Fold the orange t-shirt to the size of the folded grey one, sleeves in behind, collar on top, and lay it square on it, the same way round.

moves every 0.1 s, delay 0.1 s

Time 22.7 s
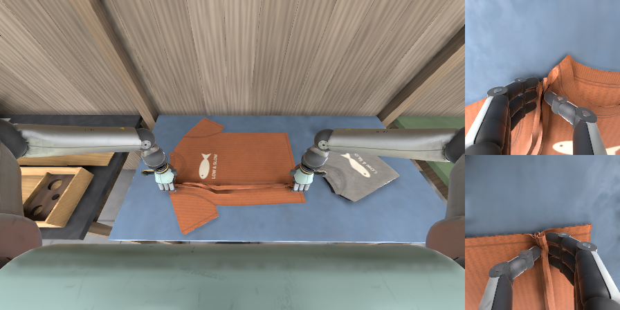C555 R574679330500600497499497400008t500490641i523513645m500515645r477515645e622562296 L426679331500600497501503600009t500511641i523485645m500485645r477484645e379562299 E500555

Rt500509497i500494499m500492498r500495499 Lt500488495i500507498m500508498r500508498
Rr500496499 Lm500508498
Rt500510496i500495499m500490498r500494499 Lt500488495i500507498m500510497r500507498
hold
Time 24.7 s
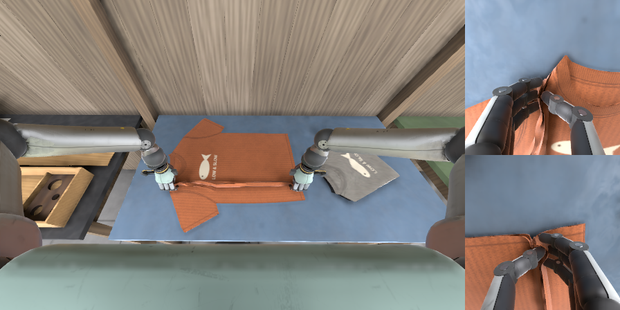C555 R574678330500600497499497400001t500495641i523504644m500515646r477505644e622562295 L426679331499600497501503600003t500507642i523491645m500487646r477491645e378561299 E500555

R502484500 L498483502t500482490r500509496
R501480502 L499480503e498489499
R500480504r500494498 L500479504e500489501
R500480505t500516491 L500480505e500489501
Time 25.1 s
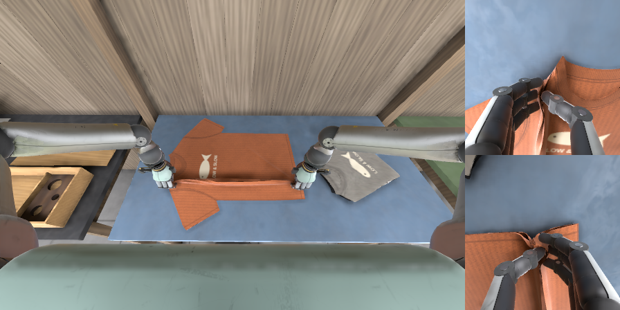C555 R575673331500600500499500400001t500495641i523503643m500515647r477505644e624560293 L426673332500600500501500600003t500507642i523491645m500487646r477491645e376558297 E500555

R500481507 L499481507500499500500e501489502
R500480509 L500480509e501490502
R500480509t500517490i500494497 L500480509500500500500
R500479510m500482494r500494497 L500480510
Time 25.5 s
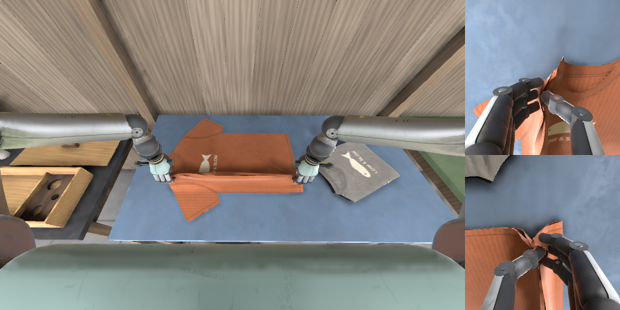C555 R575664334500600500499500400001t500495641i523503643m500515647r477504644e624555293 L426664335500600500500500600003t500507642i523491645m500487646r477491645e376553297 E500555

R500480510 L500480510
R500481509 L500481509
R500488505 L500488505
Rm500482493 L500495501
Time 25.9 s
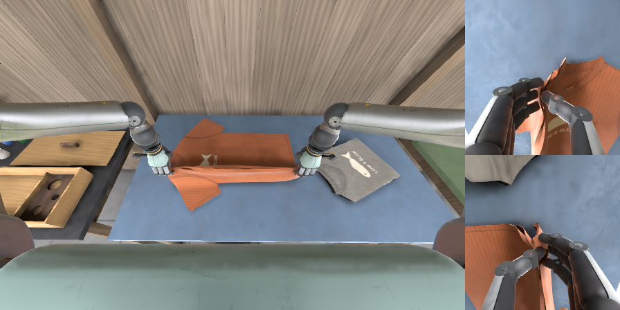C555 R575655339500600500499500400001t500496641i523503643m500514647r477504644e624551294 L426655340500600500500500600003t500507642i523491645m500487646r477491645e377549297 E500555

hold
hold
hold
hold
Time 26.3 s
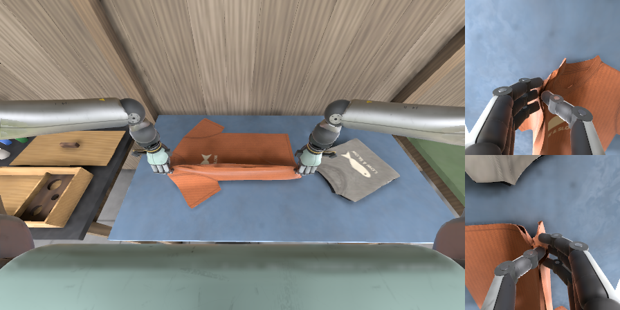C555 R575655339500600500499500400001t500496641i523503643m500514647r477504644e624551294 L426655340500600500500500600003t500507642i523491645m500487646r477491645e377549297 E500555

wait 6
R500497500 L499497500
R500490506 L499490506
R501482512 L500482512
R501479514 L500479514
R500478515 L500478514
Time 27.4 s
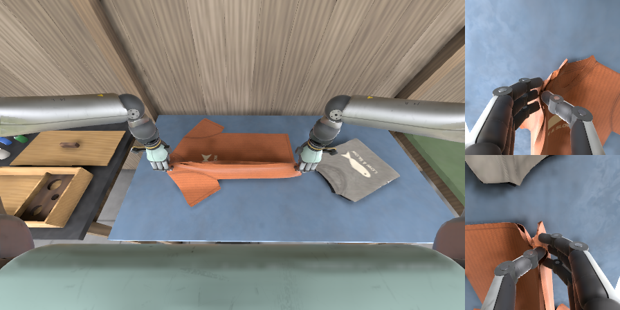C555 R575652342500600500499500400001t500496641i523503643m500514647r477504644e623550295 L426652343500600500500500600003t500507642i523491645m500487646r477491645e378547298 E500555

R500478515e493489507 L500478514
R500478515501500500500e492487507 L500478515
R500479514e491484507 L500479515
R500479514e489483508 L500479514
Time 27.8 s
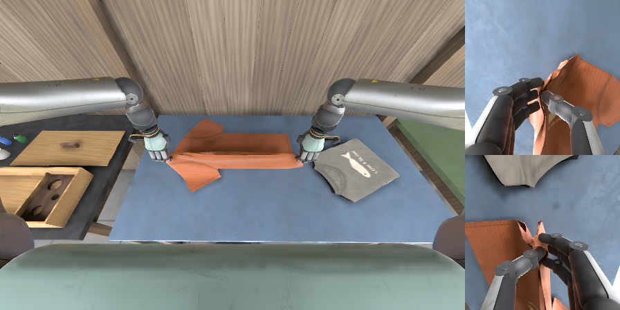C555 R575643349500600500499500400001t500496641i523503643m500514647r477504644e620545297 L426643350500600500500500600003t500507642i523491645m500487646r477491645e380543300 E500555

R501478515e489485508 L500479514
R501478515e489488508 L500478515e512484507
R500479514e487486508 L500478515e513481507
R500479514e486483508 L500478514e513484506
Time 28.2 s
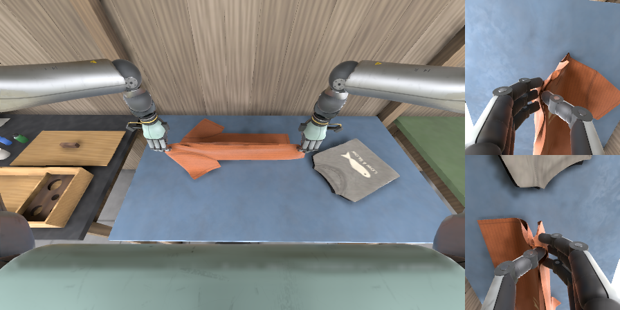C555 R575633356500600500499500400001t500496641i523503643m500514647r477504644e616536300 L426633357500600500500500600003t500507642i523491645m500487646r477491645e385536302 E500555

R500478515e486485508 L500479514e513488507
R500478514 L500479514
R501479514 L499479514
R500480514 L500479513e514490507
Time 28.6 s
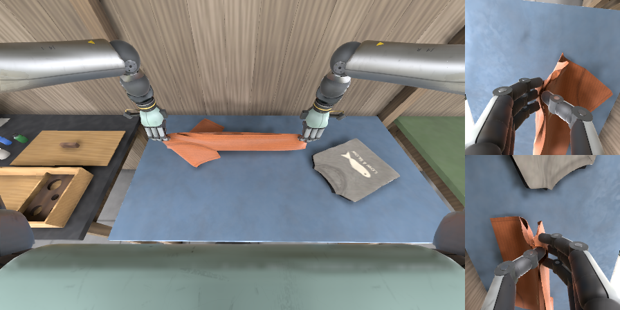C555 R575625362500600500499500400001t500496641i523503643m500514647r477504644e612532302 L426626363500600500500500600003t500507642i523491645m500487646r477491645e388532304 E500555

R500487508 L500487507e511491505
L500495502
R501498498
hold
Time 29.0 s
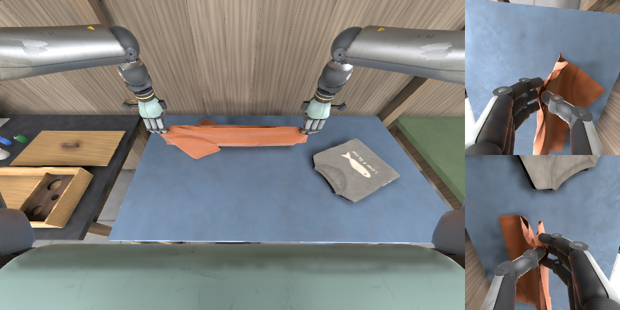C555 R575620366500600500500500400001t500496641i523503643m500514647r477504644e609529303 L426620367500600500500500600003t500507642i523491645m500487646r477491645e391528305 E500555

hold
hold
hold
hold
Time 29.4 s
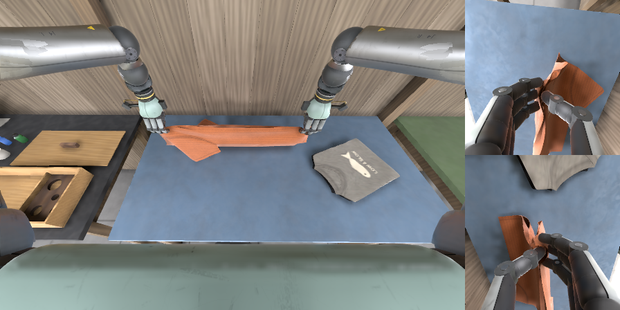C555 R575620366500600500500500400001t500496641i523503643m500514647r477504644e609529303 L426620367500600500500500600003t500507642i523491645m500487646r477491645e391528305 E500555

hold
R500501491 L499501491
R500504484 L499504484
R500507481502500500500 L500507481502500500500
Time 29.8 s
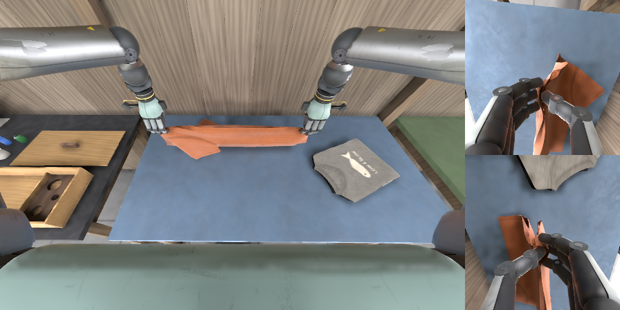C555 R575621364500600500499500400001t500496641i523503643m500514647r477504644e611530301 L426621365500600500500500600003t500507642i523491645m500487646r477491645e389529303 E500555

R499510481503501500500 L500509481503500500500
R499511481503500500500 L500511481503500500500
R500511481503500500500 L500512481503500500500
R500512482503500500500 L499512481503500500500
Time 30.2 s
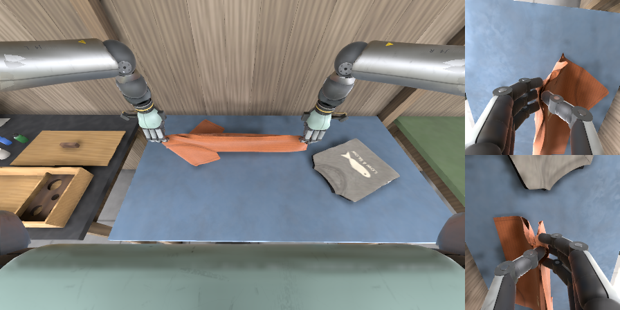C555 R575626358500600503499503400001t500496641i523503643m500514647r477504644e616532298 L426625359499600504501496600003t500507642i523491645m500487646r477491645e384531300 E500555

R500512482503500500500 L499511482503500500500
R500513481503500500500 L500513481503500499500
R500513481504500500500 L500514481504500499500
R500514481504500500500 L499514481504500500500
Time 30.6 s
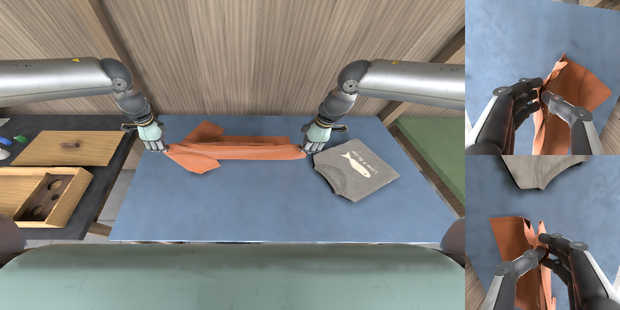C555 R575633349501600509499509400001t500496641i523503643m500514647r477504644e623537292 L426633350500600509500491600003t500507642i523491645m500487646r477491645e376536294 E500555

R500515481504500500500 L499514481504500500500
R500515481504500500500e509507491 L500515482504500500500e492507492
R500514481504500500500i500494498e508506491 L500515482504500500500e493507493
R500514481505500500500 L500514481505500500500e492509492
